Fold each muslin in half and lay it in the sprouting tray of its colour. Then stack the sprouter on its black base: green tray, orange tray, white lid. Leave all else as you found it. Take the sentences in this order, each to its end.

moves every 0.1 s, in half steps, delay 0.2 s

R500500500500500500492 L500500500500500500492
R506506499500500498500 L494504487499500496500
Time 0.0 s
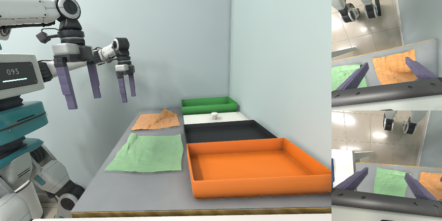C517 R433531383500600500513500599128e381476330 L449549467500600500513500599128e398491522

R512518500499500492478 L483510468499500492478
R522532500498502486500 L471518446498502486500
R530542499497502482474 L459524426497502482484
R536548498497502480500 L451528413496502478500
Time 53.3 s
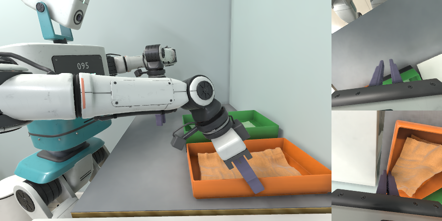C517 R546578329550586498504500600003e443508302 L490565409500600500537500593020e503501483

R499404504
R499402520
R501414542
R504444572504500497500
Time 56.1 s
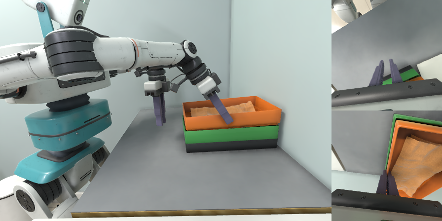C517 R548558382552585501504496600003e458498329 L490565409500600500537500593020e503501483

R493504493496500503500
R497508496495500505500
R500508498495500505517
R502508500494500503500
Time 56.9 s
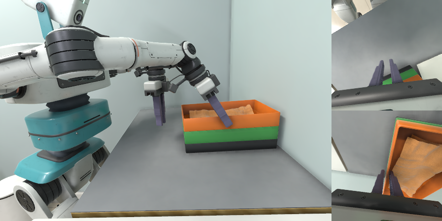C517 R548559381550586497505500600020e459498332 L490565409500600500537500593020e503501483

hold
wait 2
R498476500
R498454500 L502498502
R494444499500502502500 L509488505500500498500e497486507
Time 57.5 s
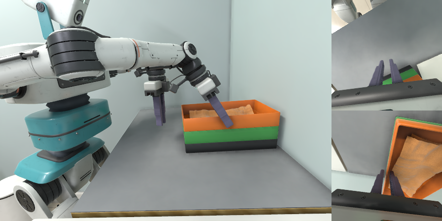C517 R548559381550586497505500600020e459497332 L490565409500600500537500593020e503501483

R483450497501504506500 L520474513499498496506
R468470493501506508500 L539450526499494494500
R453490487504508512500 L557432537499492492511
R439500484505510515500 L571438547498490490500
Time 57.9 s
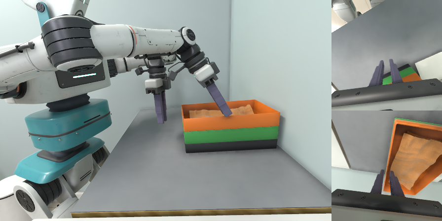C517 R545548381548588497506500600020e457491331 L493561411502600500536500593020e502497487

R430502483503510520500 L582454555498488488517
R424502484504512522500e485484470 L589474560498488486500
R422502482506514521500 L593490562498488486506
R420504481506514521500 L593498562498488486500
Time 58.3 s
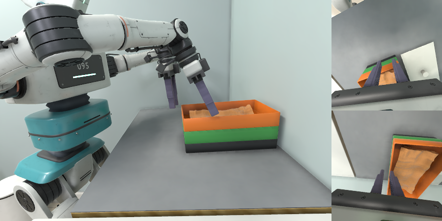C517 R531547377537593496514498599020e455488324 L510549422510599498528499596037e497495499

R420504481504512522500 L595500561498488486506
R420502481504512522500 L595500561498488486500
R420504483504512522500 L591504562497488484505
R428510483505512519500 L584530555498488486500
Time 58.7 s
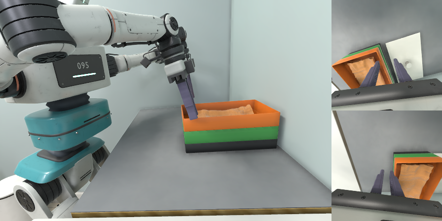C517 R514548373522597496524498597020e451487316 L530548436519598497519499598049e492498508

R437514486505510517500 L575558551498490488504
R441516487503510518500 L570570545498490488500e487520518
R443514487503510518500 L566568542498490488500e490518514
R454512489502508514500 L552556534498492490500e493516509
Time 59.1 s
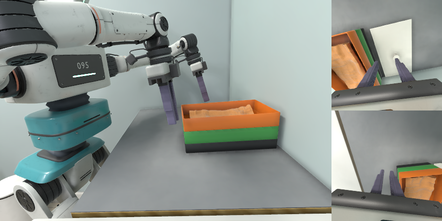C517 R500550370511599498531498595020e448488311 L546554447527596497512500599058e489501512

R468508493502504510500 L536540524499496492500
R483504497 L520520511499498496500
L505506503500500498503
hold
